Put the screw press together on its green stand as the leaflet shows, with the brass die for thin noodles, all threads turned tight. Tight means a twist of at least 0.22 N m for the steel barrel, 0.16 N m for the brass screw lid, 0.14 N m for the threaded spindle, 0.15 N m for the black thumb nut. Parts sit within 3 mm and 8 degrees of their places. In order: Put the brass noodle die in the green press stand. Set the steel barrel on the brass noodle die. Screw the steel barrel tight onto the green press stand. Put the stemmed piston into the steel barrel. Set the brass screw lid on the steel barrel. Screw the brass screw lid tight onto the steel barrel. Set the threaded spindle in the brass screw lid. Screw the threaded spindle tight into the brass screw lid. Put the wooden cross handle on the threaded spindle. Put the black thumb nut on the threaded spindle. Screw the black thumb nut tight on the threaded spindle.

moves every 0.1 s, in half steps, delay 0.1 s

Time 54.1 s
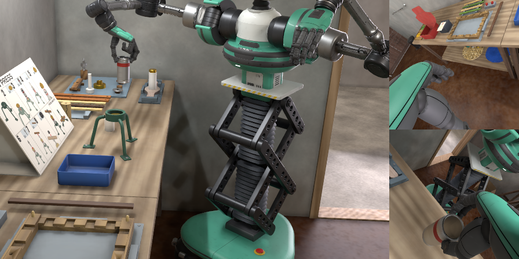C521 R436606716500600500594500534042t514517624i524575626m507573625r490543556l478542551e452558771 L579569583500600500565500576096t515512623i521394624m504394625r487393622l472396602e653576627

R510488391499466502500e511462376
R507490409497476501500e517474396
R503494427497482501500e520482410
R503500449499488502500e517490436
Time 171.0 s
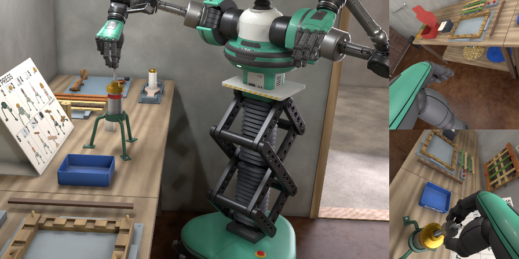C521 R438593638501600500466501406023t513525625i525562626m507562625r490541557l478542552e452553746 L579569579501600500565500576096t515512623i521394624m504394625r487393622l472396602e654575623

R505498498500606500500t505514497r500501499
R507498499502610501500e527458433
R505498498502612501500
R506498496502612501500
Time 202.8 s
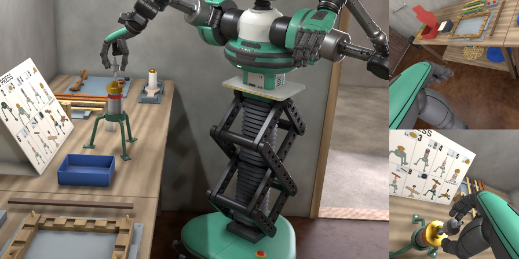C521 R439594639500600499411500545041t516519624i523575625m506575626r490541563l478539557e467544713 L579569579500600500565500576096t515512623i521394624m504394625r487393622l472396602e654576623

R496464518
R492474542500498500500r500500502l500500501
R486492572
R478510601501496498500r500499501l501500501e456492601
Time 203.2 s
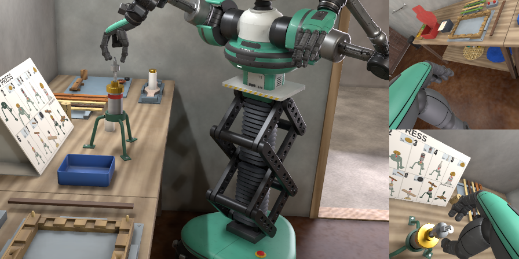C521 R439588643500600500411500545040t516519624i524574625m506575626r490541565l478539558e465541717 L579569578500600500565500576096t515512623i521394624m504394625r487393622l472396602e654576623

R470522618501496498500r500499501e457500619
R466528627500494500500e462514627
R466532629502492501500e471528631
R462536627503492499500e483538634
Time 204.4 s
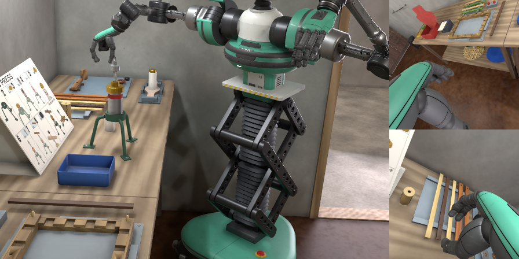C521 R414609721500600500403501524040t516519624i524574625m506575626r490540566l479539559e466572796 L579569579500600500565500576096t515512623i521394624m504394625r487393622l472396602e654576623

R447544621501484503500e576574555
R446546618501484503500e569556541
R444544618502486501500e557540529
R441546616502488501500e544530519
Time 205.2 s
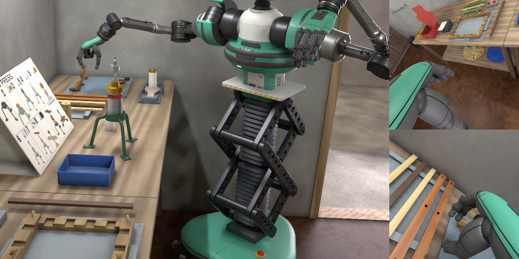C521 R390629773501600500400501502040t516519624i524574625m506575626r490540566l479539559e489593812 L579569579500600500565500576096t515512623i521394624m504394625r487393622l472396602e654576623

R434546606499494502500e477494488
R438544597501496503500e466488483
R443540584502496501500e458486475
R451534568
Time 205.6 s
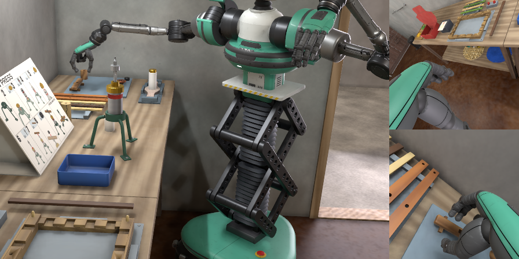C521 R379638794501600499400501498040t516519624i524574625m506575626r490540566l479539559e485592810 L579569579500600500565500576096t515512623i521394624m504394625r487393622l472396602e654576623

R460528552499498502500
R472520534
R483512519501500503500
R490506509
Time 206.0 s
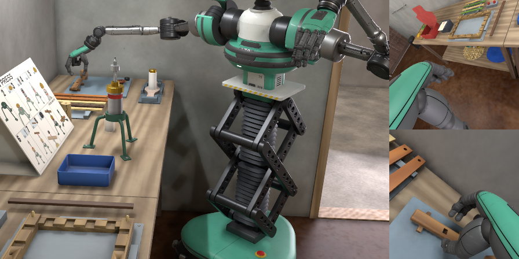C521 R369647809501600499400501495040t515519624i524574625m506575626r490540566l479539559e476589804 L579569579500600500565500576096t515512623i521394624m504394625r487393622l472396602e654576623

hold
hold
hold
R500506500
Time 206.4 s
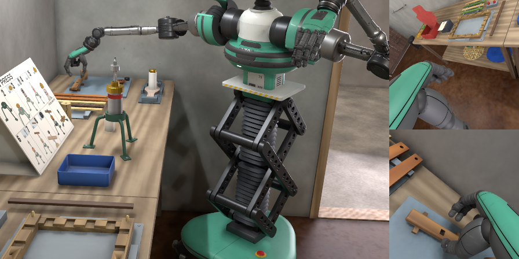C521 R368648810500600500400500495040t515519624i524574625m506575626r490540566l479539559e474588803 L579569579500600500565500576096t515512623i521394624m504394625r487393622l472396602e654576623

R501518503
R501530503
R501540503
R499538502e496524485
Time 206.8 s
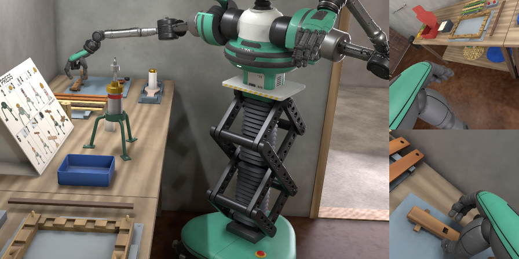C521 R368652810500600500400500496040t515519624i524574625m506575626r490540566l479539559e474589802 L579569579500600500565500576096t515512623i521394624m504394625r487393622l472396602e654576623

R500532500e497536481
R501522498e498530484
R501512498e498516490
hold
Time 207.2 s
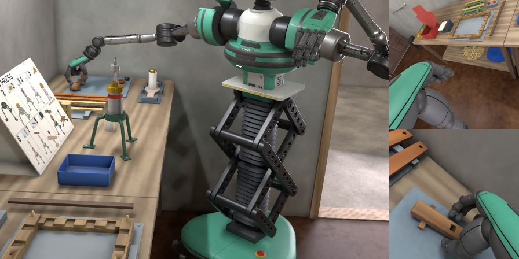C521 R368659810500600500400500496040t515519624i524574625m506575626r490540566l479539559e473595799 L579569579500600500565500576096t515512623i521394624m504394625r487393622l472396602e654576623

R500502500
hold
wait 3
R499498502
R499496502
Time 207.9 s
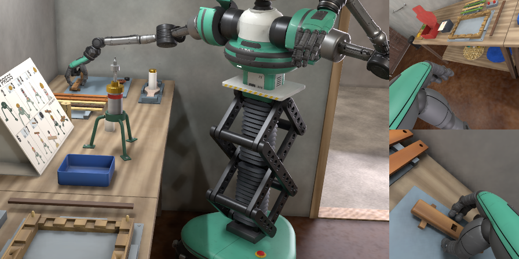C521 R368659810500600500400500496040t515519624i524574625m506575626r490540566l479539559e473596798 L579569579500600500565500576096t515512623i521394624m504394625r487393622l472396602e654576623

hold
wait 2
Rt500505500i500496500m500494500
hold
Ri500496500m500494500
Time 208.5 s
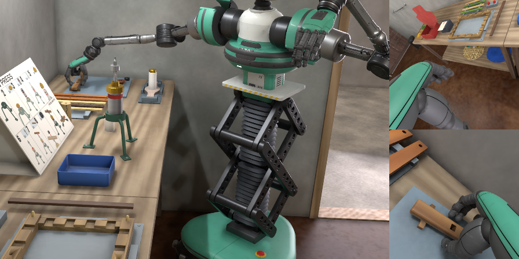C521 R368659810500600500400500496039t516520624i524573625m506574626r490540566l479539559e473596798 L579569579500600500565500576096t515512623i521394624m504394625r487393622l472396602e654576623

Rt499504500i500496500m500494500
Rt499504500i500496500m500494500
Ri500496500m500494500
Rt500504500i500496500m500494499
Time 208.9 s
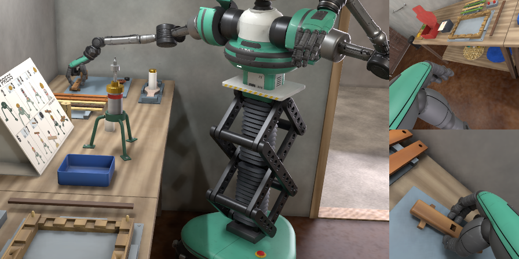C521 R368659810500600500400500496026t515526624i524568625m506566626r490540566l479539559e473596798 L579569579500600500565500576096t515512623i521394624m504394625r487393622l472396602e654576623

Rt500499500i500496500m500500499
Ri500496500
Rt500502499i499500500m500498499
Rt501508498i499500499m500496499r500500499
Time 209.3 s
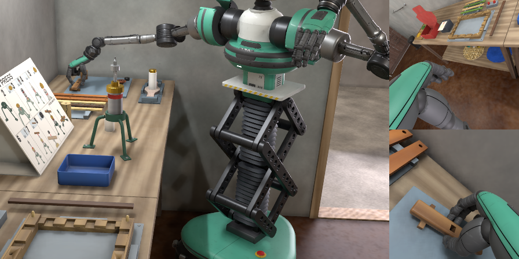C521 R368659810500600500400500496025t515525625i524564625m506564625r490540566l479539559e473596798 L579569579500600500565500576096t515512623i521394624m504394625r487393622l472396602e654576623

Rt501513497i499498499m500494498r500500497l500500498
Rt501514497i500495499m500493498
Rr500500497l500500497
R500494500r500500497
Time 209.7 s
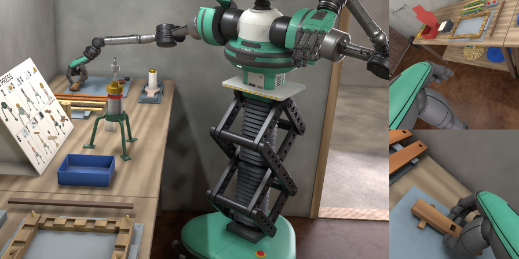C521 R368659810500600500400500496022t515527624i523565625m506563625r490540565l479539558e473596798 L579569579500600500565500576096t515512623i521394624m504394625r487393622l472396602e654576623

R500484500r500500497l501501498
R504468491r500500497l501501498
R511452474
R522440451m499492497r500500497l500500498e534482541
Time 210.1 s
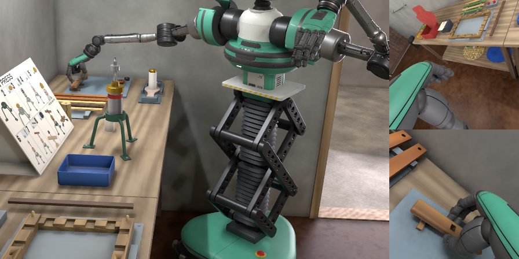C521 R368656810500600500400500496022t515527624i524564625m507564626r490540561l479540555e474595800 L579569579500600500565500576096t515512623i521394624m504394625r487393622l472396602e654576623

R533430425e539486541
R541428407r500501497l500500498e537496531
R546426396e528500521
R548430390e517500512
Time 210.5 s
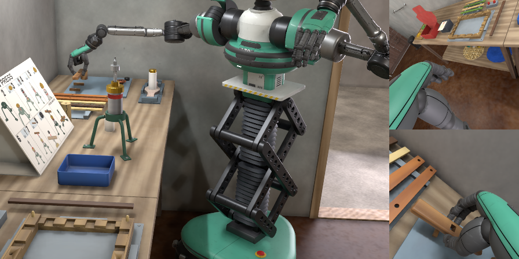C521 R374641795500600500400500496022t515527624i524564625m506563626r491540558l479540553e482592808 L579569579500600500565500576096t515512623i521394624m504394625r487393622l472396602e654575623

R547432387t500512497r499501499l500501499e505498504
R547434387499498497500e494490499
R548436386e484488493
R549436384r500502499l500501499e476480490
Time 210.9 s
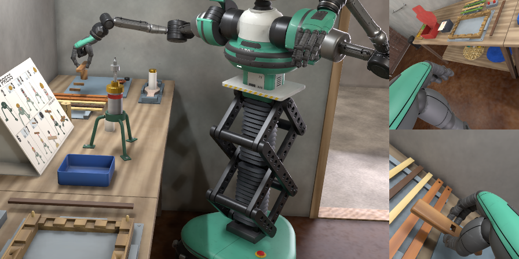C521 R383628774499600500400499496022t515527624i524564625m506563626r490541557l479541552e484592810 L579569579500600500565500576096t515512623i521394624m504394625r487393622l472396602e654575623

R549438382e466474483
R549440382e459468478
R549440384498498499500
R549440384
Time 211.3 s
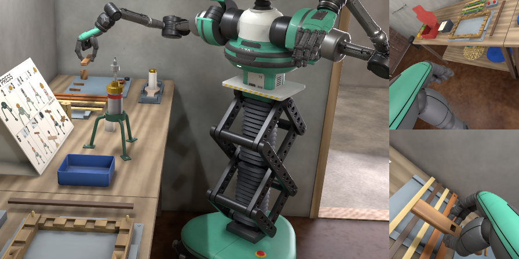C521 R395614745500600500400500495022t515527624i524564625m506563626r490543556l478542551e477586806 L579569579500600500565500576096t515512623i521394624m504394625r487393622l472396602e654575623

R549442382
R549442382
R549444382
R551446383
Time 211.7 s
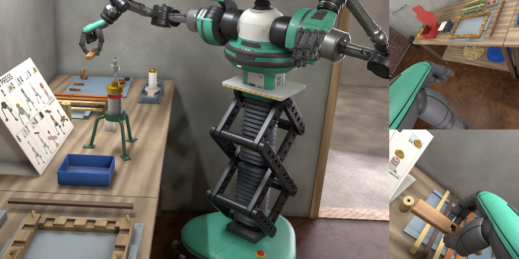C521 R404603723500600500400500494022t515527624i524564625m506563626r490543556l478542551e466572797 L579569579500600500565500576096t515512623i521394624m504394625r487393622l472396602e654575623

R551448383501498498500e464414419
R549448382e472412409
R550448380498498499500e483418405
R553452379e492426398
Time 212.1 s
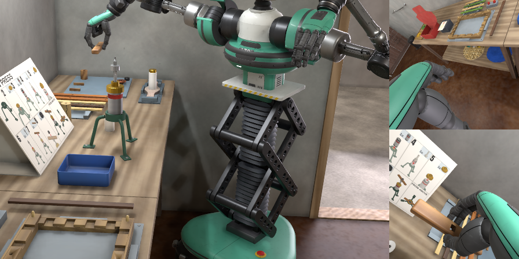C521 R415591697500600501400500494022t515527624i524564625m506563626r490543556l478542551e458554779 L579569579500600500565500576096t515512623i521394624m504394625r487393622l472396602e654575623

R553454379e500434389
R553458379e509444384
R553462379e518454384
R550472386e525466389
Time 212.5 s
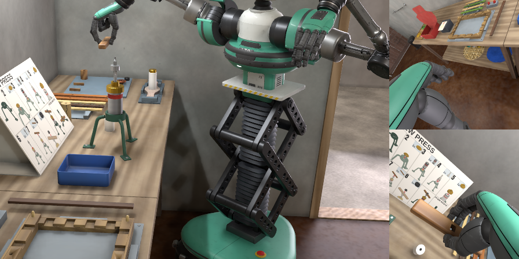C521 R427580668500600500400500493022t515527624i524564625m506563626r490543556l478542551e457539755 L579569579500600500565500576096t515512623i521394624m504394625r487393622l472396602e654575623

R546480396t500511497m500492496
R538494412
R529510434
R518518458
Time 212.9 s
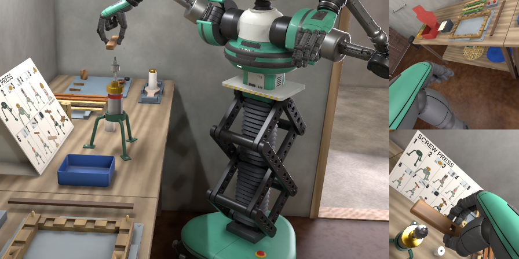C521 R436576645500600501400500493022t515527624i524564625m506563625r490543556l478542551e463534732 L579569578500600500565500576096t515512623i521394624m504394625r487393622l472396602e654575623

R509518480
R502514495
hold
hold
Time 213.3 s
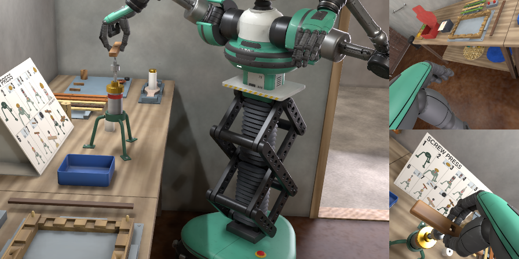C521 R439580639500600500400500493022t515527624i524564625m506563625r490543556l478542551e464535726 L579569578500600500565500576096t515512623i521394624m504394625r487393622l472396602e654575623

hold
R497506501500494500500
R495514502500490500500
R495522502
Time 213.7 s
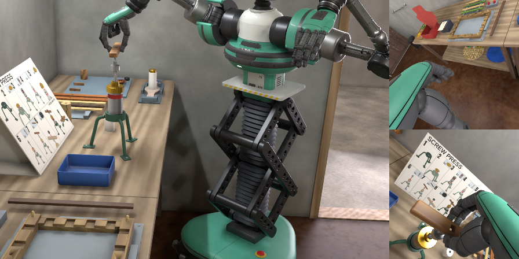C521 R439581639500600500400500492022t515527624i524564625m506563625r490543556l478542551e463536727 L579569578500600500565500576096t515512623i521394624m504394625r487393622l472396602e654575623

R499524502e497504503
R502526501e499502497
R501524498
R500524500
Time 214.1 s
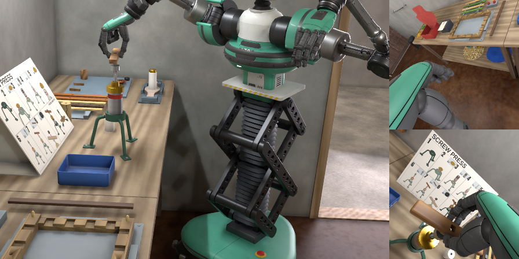C521 R438586639500600500401500489022t515527624i524564625m506563625r490543556l478542551e462537728 L579569579500600500565500576096t515512623i521394624m504394625r487393622l472396602e654575623

R500520500
R500516500
R500510500
hold
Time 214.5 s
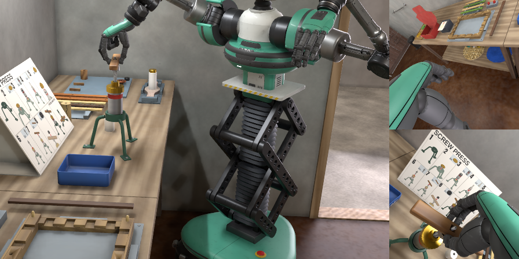C521 R438590639500600500401500489022t515527624i524564625m506563625r490543556l478542551e462539728 L579569579500600500565500576096t515512623i521394624m504394625r487393622l472396602e654575623

hold
hold
Rt500506499i499498499m500496499
Rt501500500i500499500m500499500
Rt500499500i500501500m500501500
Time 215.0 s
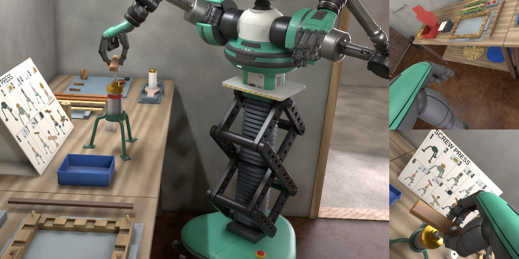C521 R438591639500600500401500489022t515526624i524564625m506563625r490543556l478542551e461539728 L579569579500600500565500576096t515512623i521394624m504394625r487393622l472396602e654575623

Rt500499500i500502500m500502500
Rt500498500i500503500m500502500
Rt500498500i500503500m500503500
Rt500493500i500508500m500509500r500498504l500498503
Rt500495500l500499503
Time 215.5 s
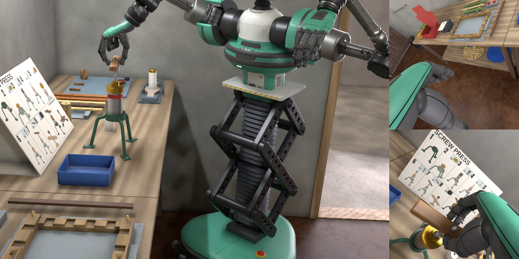C521 R438591639500600500401500489029t515523624i524567625m506566625r490543556l478542551e461539728 L579569578500600500565500576096t515512623i521394624m504394625r487393622l472396602e654575623

Rt500497500i500506500r500498507l500499503
Rm500503500l501498504
Rm500501500r500500503
Rr500500502l501499503
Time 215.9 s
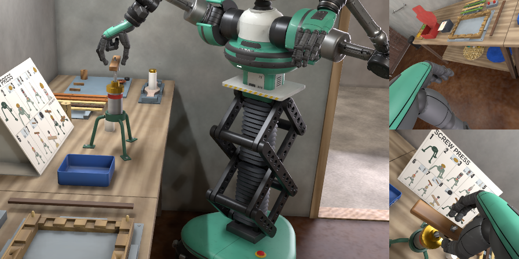C521 R438591639500600500401500489040t515519624i524574625m506574625r490541562l478540555e461539728 L579569578500600500565500576096t515512623i521394624m504394625r487393622l472396602e654575623

R500494500r500500502
R502484501r500500502l500500502
R499466506r500500502
R496446514l500500502
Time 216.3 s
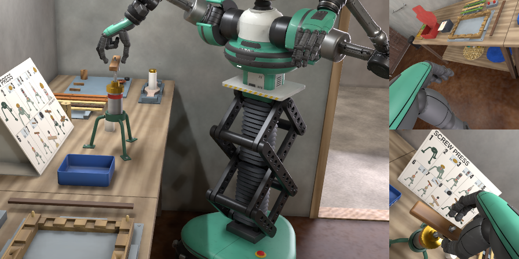C521 R439589639500600500401500489040t515519624i524574625m506574625r490541565l479539558e462539728 L579569578500600500565500576096t515512623i521394624m504394625r487393622l472396602e654575623

R488442536500502500500e501478533
R480454572500504500500e489482565
R472474604500506500500e478498595
R469492622500506500500e477512612
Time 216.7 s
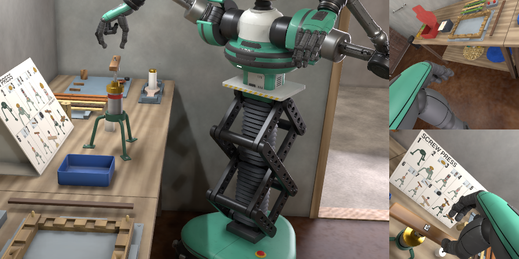C521 R435578650500600500400500491040t515519624i524574625m506574625r490541566l479539560e461535736 L580569578500600500565500576096t515512623i521394624m504394625r487393622l472396602e654575623

R469508631501506498500e481526618
R472516630501508498500e487540619
R474524629502510501500e495550616
R474530629502510501500e501566612
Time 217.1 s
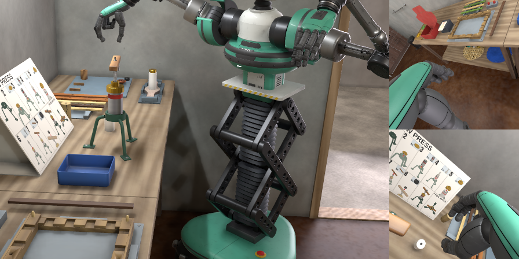C521 R430579674500600499400500495040t515519624i524574625m506574625r490541566l479539560e457540761 L579569579500600500565500576096t515512623i521394624m504394625r487393622l472396602e654575623

R476532629503512499500e510574607
R478536630503512499500
R481538629503514499500
R482540627503516499500
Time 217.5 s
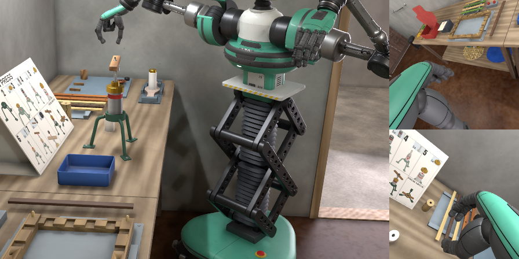C521 R425587705500600499400500505040t515519624i524574625m506574625r490541566l479539560e460556785 L579569579500600500565500576096t515512623i521394624m504394625r487393622l472396602e654575623

R482540627502518501500
R483542628502518501500
R485544629503518499500
R487546630503520499500
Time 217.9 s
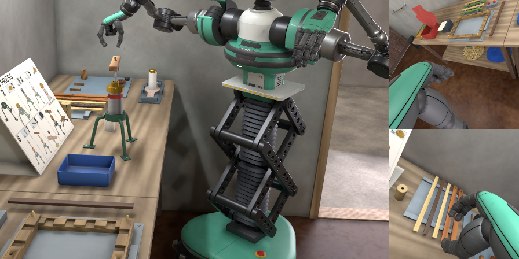C521 R422596733500600499401500517040t515519624i524574625m506574625r490541566l479539560e471579801 L579569578500600500565500576096t515512623i521394624m504394625r487393622l472396602e654575623

R487546630502520501500e589556552
R488546628502520501500e591544546
R492546629502520501500e590540535
R492548628502520501500e585540524
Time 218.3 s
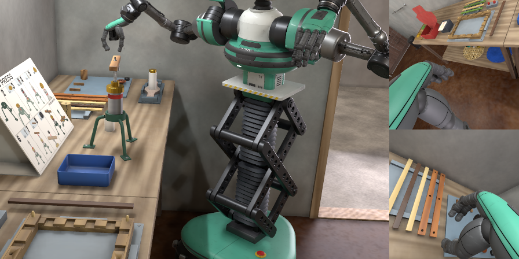C521 R419606760500600499405501531040t515519624i524574625m506574625r490541566l479539560e489593812 L579569579500600500565500576096t515512623i521394624m504394625r487393622l472396602e654575623

R493548626503518499500e580534517
R496548625503518499500e574530510
R496550625502516501500
R498552624502514501500
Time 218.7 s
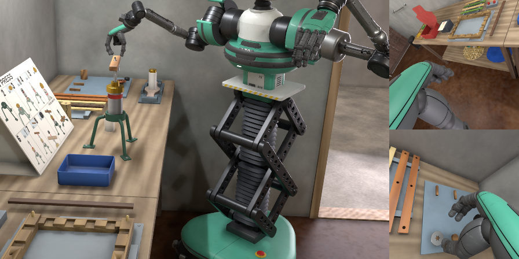C521 R418615784501600499409501542040t515519624i524574625m506574625r490541566l479539560e507601816 L579569579500600500565500576096t515512623i521394624m504394625r487393622l472396602e654575623

R501550618502514501500
R500546609500512500500e550470520
R500546605500510500500e546408540
R502548610502508501500e540374544
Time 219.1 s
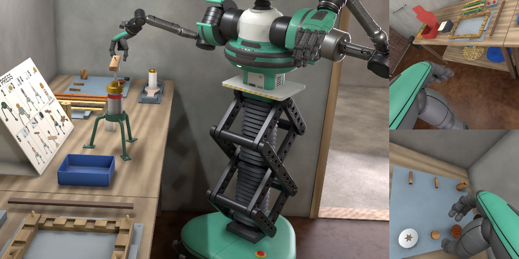C521 R419626810501600499414501551040t515519624i524574625m506574625r490541566l479539560e519600818 L579569579500600500565500576096t515512623i521394624m504394625r487393622l472396602e654575623

R503550617501508503500e524396526
R505552618499508502500e509444510
R506554612499508502500e498456505
R506552601e485452504
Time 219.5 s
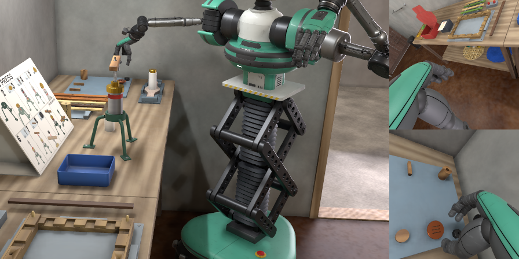C521 R420638838501600499418501557040t515519624i524574625m506574625r490541566l479539560e525580824 L579569579500600500565500576096t515512623i521394624m504394625r487393622l472396602e654575623

R505546587502504501500e471448502
R505540568e470458500
R505532548500502500500e477482499
R504524530500502500500e487500499
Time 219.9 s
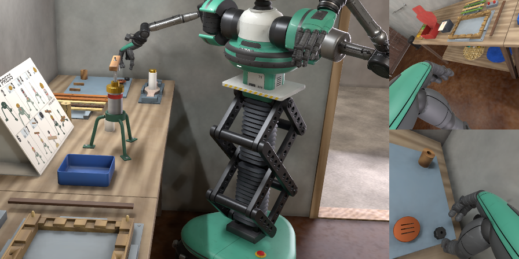C521 R421647854500600500419500559040t515519624i524574625m506574625r490541566l479539560e520570825 L579569579500600500565500576096t515512623i521394624m504394625r487393622l472396602e654575623

R502516516
R499506506
hold
hold
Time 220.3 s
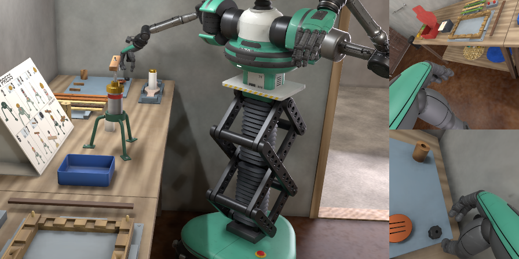C521 R422651859500600500420500560040t515519624i524574625m506574625r490541566l479539560e518570825 L579569579500600500565500576096t515512623i521394624m504394625r487393622l472396602e654575623

hold
hold
R501502498
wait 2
R499500497t500501500m500499500
R498506495i500499500
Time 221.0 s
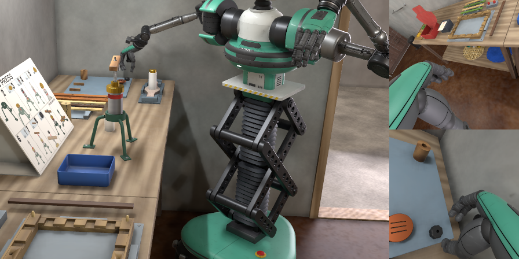C521 R422651859500600500420500560040t515519624i524574625m506574625r490541566l479539560e518570825 L579569579500600500565500576096t515512623i521394624m504394625r487393622l472396602e654575623

R500516491e492492499
R500528489e486490498
R500538491e484500497
R498536495
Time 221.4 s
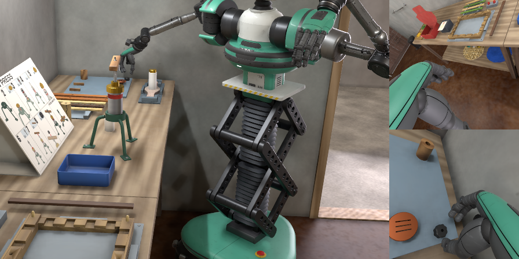C521 R422654857500600500420500560039t515520624i524573625m506573625r490541566l479539560e516569825 L579569579500600500565500576096t515512623i521394624m504394625r487393622l472396602e654575623

R499530497
R500522500
R502514501
hold
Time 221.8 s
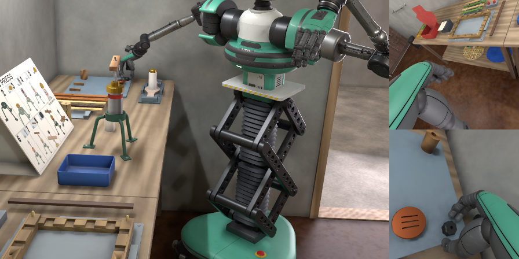C521 R422661856500600500420500560039t515520624i524573625m506573625r490541566l479539560e514572824 L579569579500600500565500576096t515512623i521394624m504394625r487393622l472396602e654575623

R500500500
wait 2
Rt500505500i500495500m500495500
hold
Rt500505500i500495500m500495500
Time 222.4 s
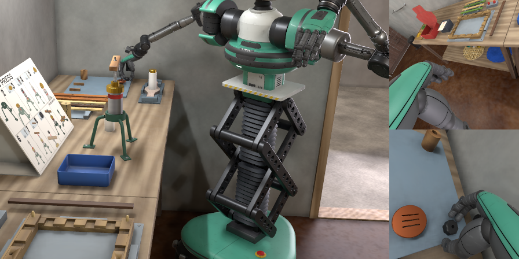C521 R422662856500600500420500560037t515521624i524572625m506572625r490541566l479539560e513572824 L579569579500600500565500576096t515512623i521394624m504394625r487393622l472396602e654575623

Rt500505500i500495500m500495500
Rt500505500i500495500m500495500
Rt500505500i500495500m500495500
Rt500505500i500495500m500495500
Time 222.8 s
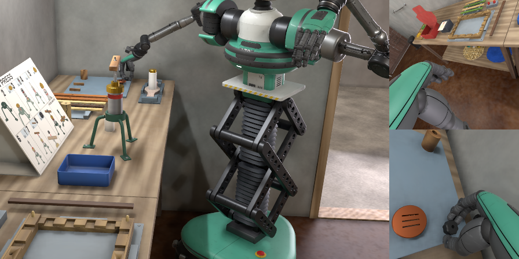C521 R422662856500600500420500560024t515527625i524566625m506565625r490541566l479539560e513572824 L579569579500600500565500576096t515512623i521394624m504394625r487393622l472396602e654575623

Rt500500499i500499500m500497500
Rt500505498i499498499m500498499
Rt501510497i499497499m500497498r500500497l500500497
Rt501512497i499496499m500497498l501500497
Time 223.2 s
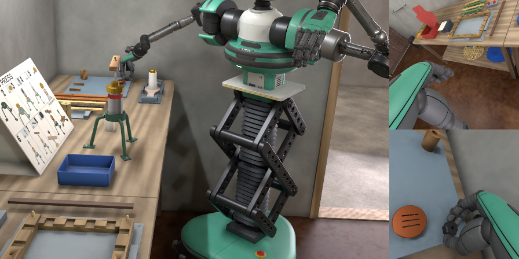C521 R422662856500600500420500560021t515527624i524563625m506563626r490541566l479539560e513572824 L579569579500600500565500576096t515512623i521394624m504394625r487393622l472396602e654575623

Rm500496498r500500497
R500494500i499495498r500500497l501501497
R500484500r500500497
R498470490
